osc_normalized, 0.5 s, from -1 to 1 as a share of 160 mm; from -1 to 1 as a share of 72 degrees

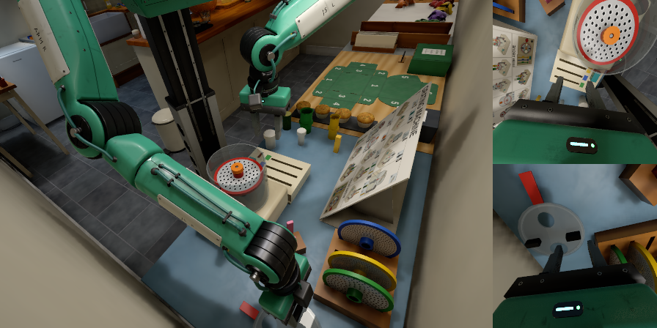R 684 -170 67, 24 9 -97, -36 93 0, 50. L 379 16 257, 0 0 -100, -86 -52 0, 46. Base. Camera 778 -278 628, -64 34 -69, 58 81 -13

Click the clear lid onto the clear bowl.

[0.003, -0.005, -0.110, -0.002, -0.004, 0.002, 0.09, 0.000, 0.000, 0.000, 0.000, 0.000, 0.000, 0.16, 0.000, 0.000, 0.000]
